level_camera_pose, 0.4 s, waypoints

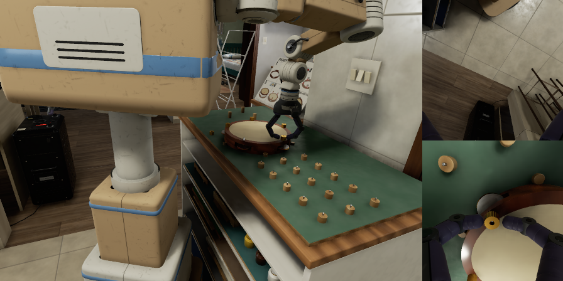R 266 351 840, 0 100 0, -100 0 3, 22, tips 0 -19 130, 0 19 131. L -467 285 903, 0 100 0, -62 0 -79, 126, tips 0 101 126, 0 -101 129. Base. Camera 1290, 1 40 92, 100 -3 0
R567588460500600500400500503022t500500500i500500500 L383571476500600500438500421126t500500500i500500500 B500500500

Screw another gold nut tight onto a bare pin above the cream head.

R567588460500600500437500422022i500500501 Li500500499
